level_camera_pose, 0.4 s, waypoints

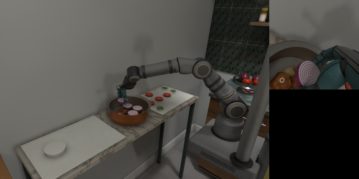R -56 475 949, -1 100 1, -43 -1 90, 54, tips 13 7 105, 18 73 105, 4 73 106. Base. Camera 586, 1 40 92, 100 -2 0
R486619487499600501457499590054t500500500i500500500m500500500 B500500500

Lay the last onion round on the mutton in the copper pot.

R486631487499600501457499590039t500505500i500497500m500499500
